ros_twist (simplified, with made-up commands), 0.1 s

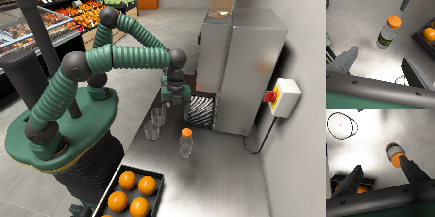R 528 27 230, 0 0 -100, 94 34 -1, 80. L 513 170 194, 38 -62 -69, -80 -59 8, 95. Base. Camera 640 -545 747, -21 75 -63, 97 25 -3

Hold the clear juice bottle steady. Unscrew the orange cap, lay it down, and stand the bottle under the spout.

right_twist: {linear: {x: 0.124, y: -0.007, z: -0.122}, angular: {x: -0.03, y: 0.01, z: -0.72}}
right_gripper: {position: 0.080}
left_twist: {linear: {x: 0.067, y: -0.161, z: -0.159}, angular: {x: -0.25, y: -0.34, z: -0.44}}
left_gripper: {position: 0.095}
cmd_vel: {linear: {x: 0.000, y: 0.000}, angular: {z: 0.00}}
